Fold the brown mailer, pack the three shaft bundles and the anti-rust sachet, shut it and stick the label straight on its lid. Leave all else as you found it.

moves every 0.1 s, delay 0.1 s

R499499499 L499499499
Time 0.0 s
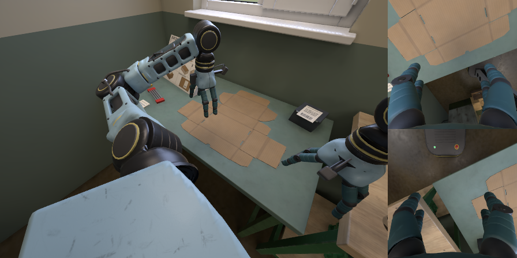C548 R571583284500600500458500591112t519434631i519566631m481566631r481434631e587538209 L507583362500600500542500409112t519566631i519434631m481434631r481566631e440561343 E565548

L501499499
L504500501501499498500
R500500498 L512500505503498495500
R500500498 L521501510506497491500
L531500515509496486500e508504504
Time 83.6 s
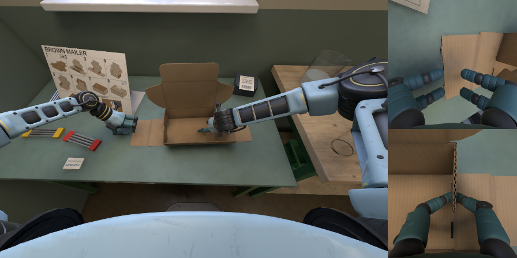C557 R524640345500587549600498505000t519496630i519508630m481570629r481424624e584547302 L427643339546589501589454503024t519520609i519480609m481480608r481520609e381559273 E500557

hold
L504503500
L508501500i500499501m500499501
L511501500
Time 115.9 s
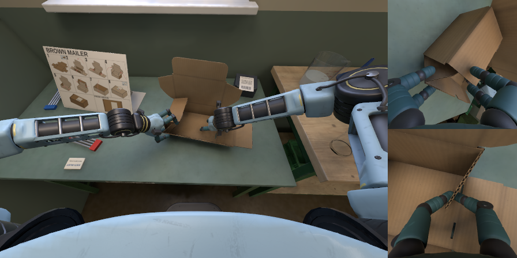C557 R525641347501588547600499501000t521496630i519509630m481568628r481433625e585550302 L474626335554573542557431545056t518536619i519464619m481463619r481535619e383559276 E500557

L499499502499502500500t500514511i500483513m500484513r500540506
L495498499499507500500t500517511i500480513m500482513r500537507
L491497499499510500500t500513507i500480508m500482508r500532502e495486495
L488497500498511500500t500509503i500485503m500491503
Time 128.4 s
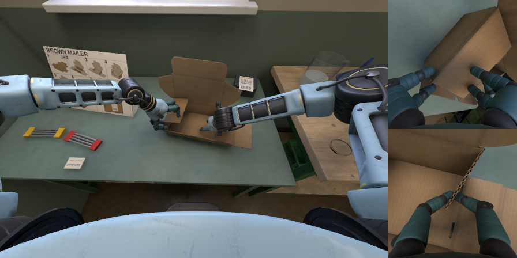C557 R524641347500588548600499502000t522497630i519509631m481568628r481432625e585550302 L473625344546588512572455553056t519537619i519464618m481462619r481538620e396546292 E500557

L499502505480501491500
L499502503479503491500r500499500
L499502503479504491500i500500501m500501500r500496497
L500503502480506492500i500499501
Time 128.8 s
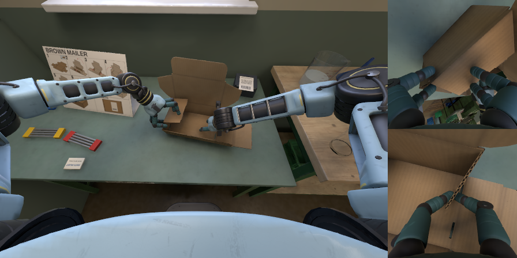C557 R524641346500588547600499502000t522497630i519509631m481568628r481432625e584550302 L473623345555583493569459559056t518537618i519464619m481463619r481540622e397552293 E500557

L500504499483509493500i500499500r500497497
L501505496487513495500
L502505492490517498500
L503506488493521500500
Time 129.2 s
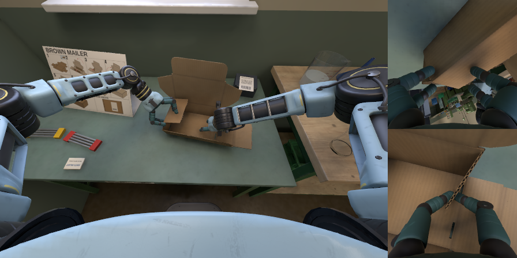C557 R524641346500588547600499502000t522497630i519509631m481568628r481433625e585550302 L472622344559577476573462556057t519537619i519463619m481463619r481537619e402556296 E500557

L504506485494523501500t500500501
L504507485495524501500
L503508485496524501500
L503509486497524502500
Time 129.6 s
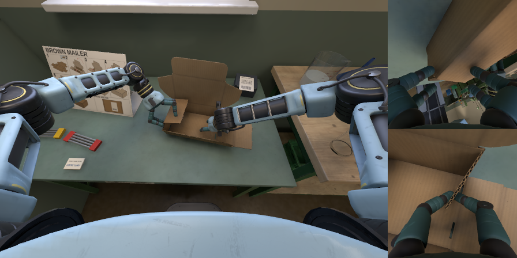C557 R524641346500588547600499503000t522497630i519509631m481568628r481433625e585550302 L472622341552576462584462538057t519537618i519463619m481463619r481537619e408557299 E500557

L503509485498525502500
L504510487498521503500
L504510489
L504510491497508503500t500501502
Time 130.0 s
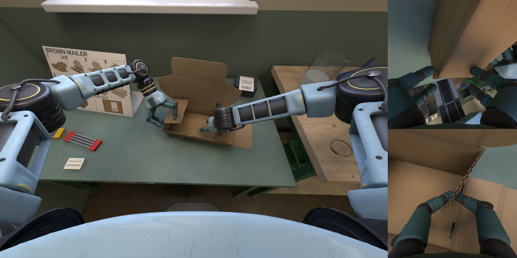C557 R524641346500588547600499503000t522497630i519509631m481568628r481433625e585550302 L471622339543577453590461519056t519535618i519463619m481463619r481537619e412558301 E500557

hold
Lt500502503
hold
hold
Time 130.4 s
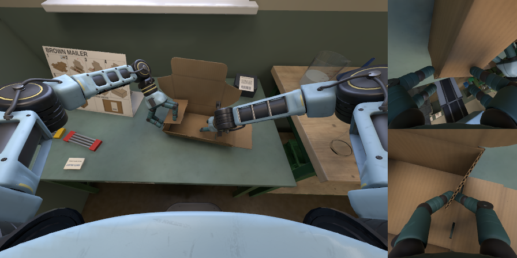C557 R524641346500588547600499503000t522497630i519509631m481568628r481433625e585550302 L471622339542577452590461518057t519536618i519463619m481463619r481537619e412558301 E500557

L503508494500501499500
L501506495502500494500t500502503e490502495
L500505495505498490500e480502489
L499503496506498487500
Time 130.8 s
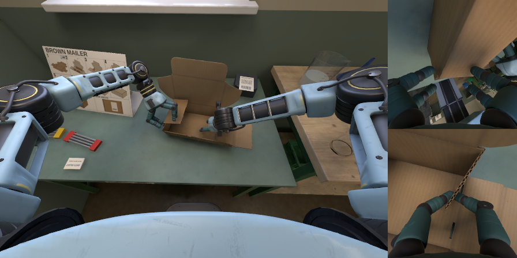C557 R524641346500588547600499503000t522497630i519509631m481568628r481433625e585550301 L471623338548576456587455518059t519538620i519463619m481463619r481537619e408558299 E500557

L498504497506497486500
L498505497506497485500t500499501
L497507497506496484500t500499500
L497508497507496484500t500498499
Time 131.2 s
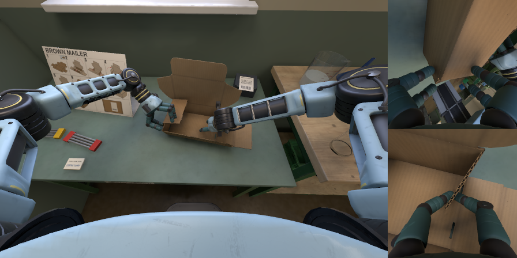C557 R524641346500588547600499503000t522496630i519509631m481568628r481433625e585550301 L470624337561570463578440516059t519538621i519463619m481463619r481537619e401561294 E500557

L496508498506495484500
L496508499505494484500t500498499
L496507499504492484500t500498499
L497507500504492484500
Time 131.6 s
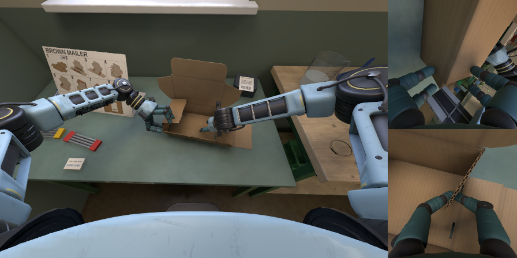C557 R524641346500588547600499503000t522496630i519509631m481568628r481433625e585550302 L469626337575559471565426517057t519537620i519463619m481463619r481537619e396566289 E500557

L497507500503490485500t500499499
L498507501503489487500i500500501
L499505501502486491500
L501503502501484495500t500499499
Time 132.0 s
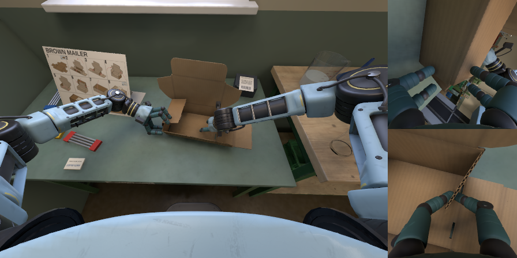C557 R524641346500588547600499503000t522496630i519509631m481568628r481433625e585550302 L468628337586548483551416520058t519537619i519463619m481463619r481537619e392570283 E500557

L502502502500482498500
L503502502500482500500
L504501503499482502500
L505500504499483504500
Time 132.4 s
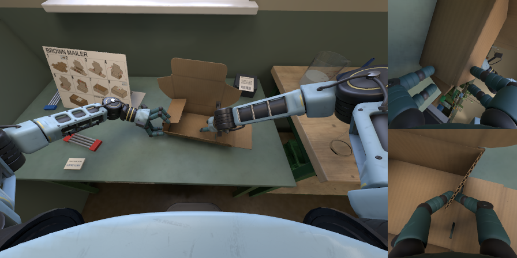C557 R524641346500588547600499503000t522496630i519509631m481569628r481433625e585550302 L469628338588548500545416530057t519536618i519463619m481463619r481537619e387570278 E500557

L506500505498484507500i500501500
L506499506497485509500e495484500
L507497507497486511500e498478506
L507496508497487512500t500500501
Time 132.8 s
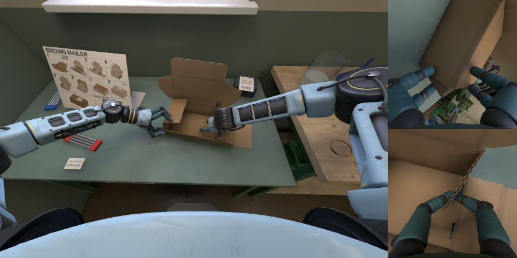C557 R524641346500588547600499503000t522496630i519509631m481569628r481433625e585550302 L470628340582555514547421540057t519536618i519463619m481463619r481537619e385565277 E500557

L508496508497489514500i500502500
L509496508498490515500
L509496508499492516500
L508496508501493516500i500502499
